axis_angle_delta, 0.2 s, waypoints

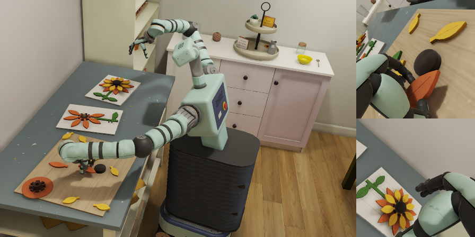R 516 -111 300, 0 0 -100, 100 0 0, 81, tips 13 -10 103, 18 89 104, 3 90 105. L 436 568 30, 1 -1 -100, 7 100 -1, 17, tips 14 -18 91, 14 -59 91, 5 -37 54. Base. Camera -250 1630 1173, 23 -80 -56, -94 -34 10

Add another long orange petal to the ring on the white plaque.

right position: 0.0 0.0 0.0; thumb: 0.0 0.0 0.0
left position: 0.7 -1.1 0.5; rotation: 0.08 -0.08 -0.99 5.5; gripper: 1.4; thumb: 0.0 -0.1 -0.1; index: 0.0 0.3 -0.1; middle: 0.0 0.0 0.1
base: 0.0 0.0 0.0
